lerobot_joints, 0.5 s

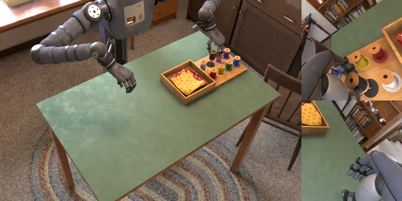R joints 46 74 -30 123 84 -69 8, 472 -275 173, 7 5 -100, 81 57 9, 29, tips 15 25 124, 21 69 125, 4 69 125, -13 70 121, -27 72 110. L joints 62 73 -61 133 51 -84 70, 460 296 103, 0 1 -100, -97 -22 0, 27, tips 16 -25 124, 24 -68 126, 6 -67 125, -11 -43 56, -22 -42 51. Torso joints 642. Base. Camera 1394 -838 1310, -52 40 -75, 57 82 4
{"right_j1.pos": 46.4, "right_j2.pos": 74.1, "right_j3.pos": -30.3, "right_j4.pos": 122.9, "right_j5.pos": 84.3, "right_j6.pos": -68.5, "right_j7.pos": 7.7, "right_grip.pos": 31, "right_thumb_x.pos": 15.1, "right_thumb_y.pos": 24.6, "right_thumb_z.pos": 124.1, "right_index_x.pos": 21.1, "right_index_y.pos": 69.0, "right_index_z.pos": 125.4, "right_middle_x.pos": 3.8, "right_middle_y.pos": 69.1, "right_middle_z.pos": 124.9, "right_ring_x.pos": -12.8, "right_ring_y.pos": 69.6, "right_ring_z.pos": 121.3, "right_little_x.pos": -27.3, "right_little_y.pos": 72.0, "right_little_z.pos": 109.5, "left_j1.pos": 61.6, "left_j2.pos": 73.1, "left_j3.pos": -60.5, "left_j4.pos": 133.2, "left_j5.pos": 50.8, "left_j6.pos": -84.5, "left_j7.pos": 70.1, "left_grip.pos": 28, "left_thumb_x.pos": 15.7, "left_thumb_y.pos": -25.3, "left_thumb_z.pos": 124.1, "left_index_x.pos": 23.8, "left_index_y.pos": -67.6, "left_index_z.pos": 125.8, "left_middle_x.pos": 5.9, "left_middle_y.pos": -67.1, "left_middle_z.pos": 125.2, "left_ring_x.pos": -10.6, "left_ring_y.pos": -42.8, "left_ring_z.pos": 56.2, "left_little_x.pos": -22.2, "left_little_y.pos": -42.2, "left_little_z.pos": 50.7, "t1.pos": 642.4, "forward.pos": 0.0, "left.pos": 0.0, "turn_left.pos": 0.0}

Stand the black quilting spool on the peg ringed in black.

{"right_j1.pos": 46.4, "right_j2.pos": 74.1, "right_j3.pos": -30.3, "right_j4.pos": 122.9, "right_j5.pos": 84.3, "right_j6.pos": -68.5, "right_j7.pos": 7.7, "right_grip.pos": 31, "right_thumb_x.pos": 15.3, "right_thumb_y.pos": 24.5, "right_thumb_z.pos": 124.1, "right_index_x.pos": 21.1, "right_index_y.pos": 69.5, "right_index_z.pos": 124.6, "right_middle_x.pos": 3.8, "right_middle_y.pos": 69.1, "right_middle_z.pos": 124.9, "right_ring_x.pos": -12.7, "right_ring_y.pos": 69.7, "right_ring_z.pos": 121.2, "right_little_x.pos": -27.3, "right_little_y.pos": 72.1, "right_little_z.pos": 109.5, "left_j1.pos": 60.9, "left_j2.pos": 73.2, "left_j3.pos": -60.7, "left_j4.pos": 133.5, "left_j5.pos": 49.7, "left_j6.pos": -84.0, "left_j7.pos": 71.1, "left_grip.pos": 13, "left_thumb_x.pos": 17.0, "left_thumb_y.pos": -33.7, "left_thumb_z.pos": 122.3, "left_index_x.pos": 22.4, "left_index_y.pos": -61.2, "left_index_z.pos": 123.6, "left_middle_x.pos": 5.9, "left_middle_y.pos": -64.7, "left_middle_z.pos": 124.6, "left_ring_x.pos": -10.8, "left_ring_y.pos": -43.1, "left_ring_z.pos": 56.1, "left_little_x.pos": -21.8, "left_little_y.pos": -42.2, "left_little_z.pos": 50.6, "t1.pos": 642.4, "forward.pos": 0.2, "left.pos": 0.0, "turn_left.pos": 0.0}
